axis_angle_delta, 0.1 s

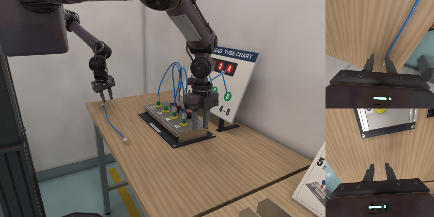R 508 -316 121, -1 -6 -100, 100 -8 0, 32. L 330 284 64, 21 24 -95, -97 -10 -24, 32. Base. Camera 55 -902 478, 43 82 -37, 89 -46 0

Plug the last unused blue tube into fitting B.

right position: 0.1 -0.1 0.0; rotation: 0.72 0.69 -0.12 0.1
left position: -0.9 1.9 0.0; rotation: 0.82 0.54 -0.19 13.5
base: 0.0 0.0 0.0
